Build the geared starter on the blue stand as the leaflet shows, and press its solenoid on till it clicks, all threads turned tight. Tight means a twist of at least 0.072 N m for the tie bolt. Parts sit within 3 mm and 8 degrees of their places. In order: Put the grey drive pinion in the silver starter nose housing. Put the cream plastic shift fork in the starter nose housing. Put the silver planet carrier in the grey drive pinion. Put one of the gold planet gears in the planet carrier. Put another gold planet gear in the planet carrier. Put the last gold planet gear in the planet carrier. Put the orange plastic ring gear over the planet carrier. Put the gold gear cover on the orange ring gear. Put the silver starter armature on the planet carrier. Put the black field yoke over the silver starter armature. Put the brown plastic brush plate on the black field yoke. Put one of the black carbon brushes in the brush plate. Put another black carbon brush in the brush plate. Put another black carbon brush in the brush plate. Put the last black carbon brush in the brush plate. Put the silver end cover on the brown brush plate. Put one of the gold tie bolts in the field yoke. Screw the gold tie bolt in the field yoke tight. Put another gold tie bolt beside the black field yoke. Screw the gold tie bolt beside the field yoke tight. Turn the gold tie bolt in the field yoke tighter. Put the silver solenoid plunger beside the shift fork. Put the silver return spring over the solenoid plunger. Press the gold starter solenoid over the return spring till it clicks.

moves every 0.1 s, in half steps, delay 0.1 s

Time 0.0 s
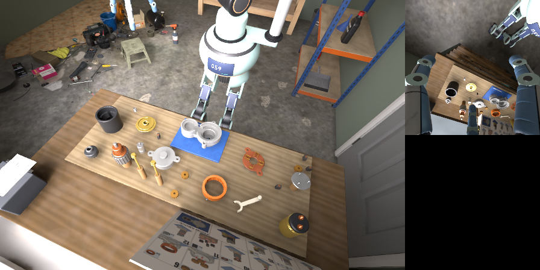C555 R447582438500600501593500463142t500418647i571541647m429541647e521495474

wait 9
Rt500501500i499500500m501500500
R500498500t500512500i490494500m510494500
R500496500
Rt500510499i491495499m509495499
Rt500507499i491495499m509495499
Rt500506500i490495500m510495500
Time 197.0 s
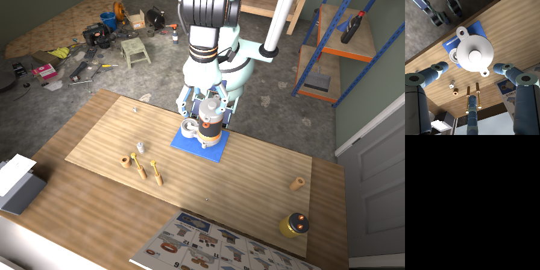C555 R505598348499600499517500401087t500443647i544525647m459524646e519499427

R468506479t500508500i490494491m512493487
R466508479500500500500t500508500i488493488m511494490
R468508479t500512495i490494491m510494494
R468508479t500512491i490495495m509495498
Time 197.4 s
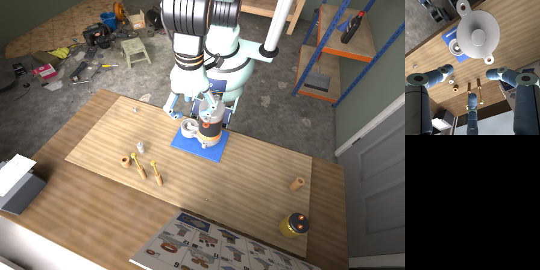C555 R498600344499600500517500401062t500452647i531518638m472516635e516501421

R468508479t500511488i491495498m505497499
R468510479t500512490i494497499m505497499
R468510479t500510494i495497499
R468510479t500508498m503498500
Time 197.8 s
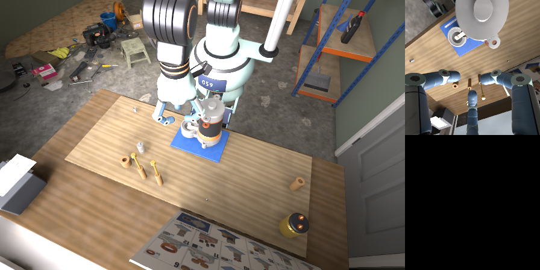C555 R491601340499600500517500401037t500467635i520512633m480512633e513504416

R468510479t500505500
R468510479t500504500
R468510479
R468510479500500500500t500506498i495497497m505497497
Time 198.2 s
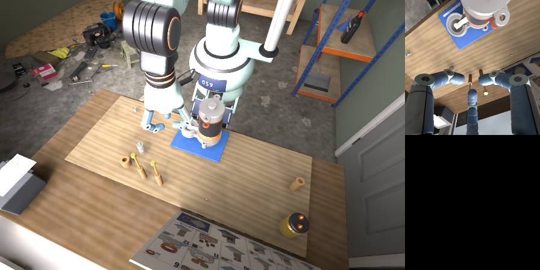C555 R483604334499600500517500401027t500477633i518510632m483510633e510508411

R468512479t500502499i498499499m503499499
R468510479t500506497i492495495m508496495
R468510479t500500501i502501502m497502502
R468510479m496502502
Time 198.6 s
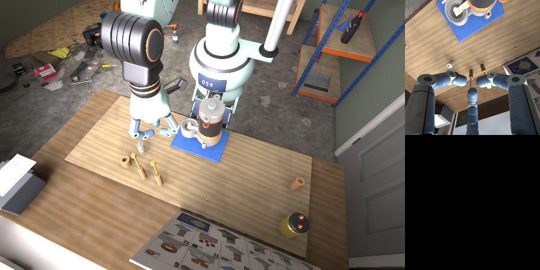C555 R476606330500600500517500401015t500482631i513507629m488507630e506513406

R468510479
R468510479
R468510479
R468510479
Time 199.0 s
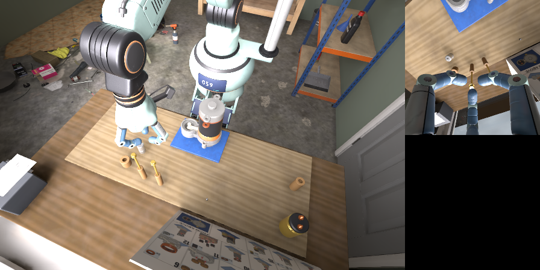C555 R469608325500600500517500401023t500480632i517510633m483510632e502518401

R468510479
R469510478
R473508481
R479506487
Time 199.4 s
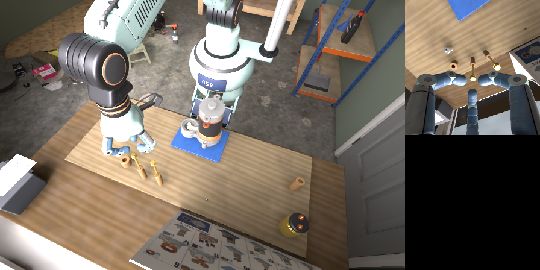C555 R462610320500600500517500401023t500480632i517510633m483510632e498524397

hold
hold
R500500500
hold
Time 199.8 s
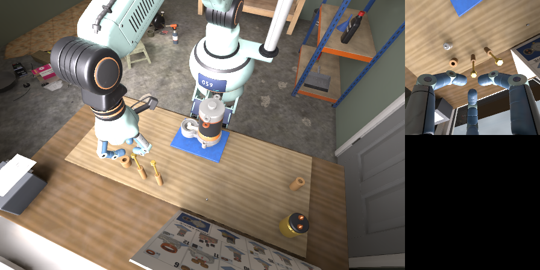C555 R460611319499600500517500401023t500480632i517510633m483510632e497527395

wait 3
R504516498502510499500
R506532498502518499500
R504538498500512500500
R502530499
